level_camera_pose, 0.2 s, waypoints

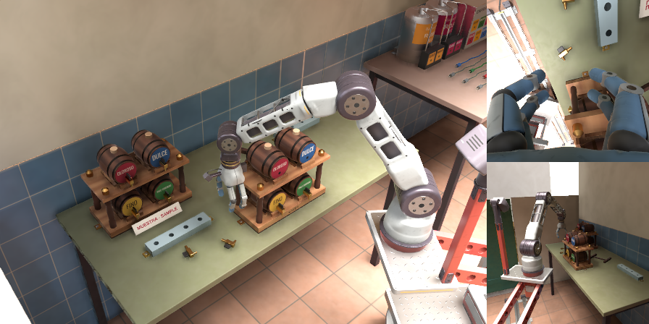R -34 1124 1202, 1 100 1, -43 0 90, 64, tips 19 -40 147, 18 39 147, -18 40 147, -18 -40 147. Base. Camera 1329, 0 63 78, 100 0 0
R492781550501600501457500590064t500500500i500500500m500500500r500500500 B500500500

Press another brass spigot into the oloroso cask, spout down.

R490791548500600500442500581064m500501500r500499500
